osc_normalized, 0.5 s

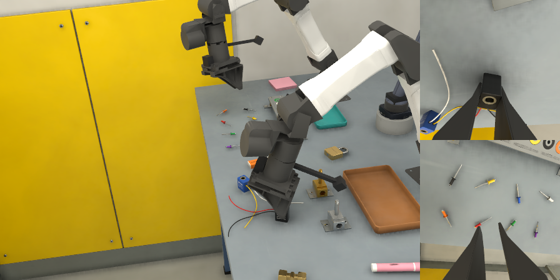R 397 -208 968, -7 17 -98, -31 93 18, 22. L 443 277 873, 23 -17 -96, 58 82 0, 21. Camera 773 1131 1607, -17 -84 -51, -97 25 -8

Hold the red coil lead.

[-0.011, 0.237, 0.021, 0.153, -0.022, 0.213, 0.42, -0.041, -0.008, 0.140, 0.003, 0.035, -0.036, 0.70]
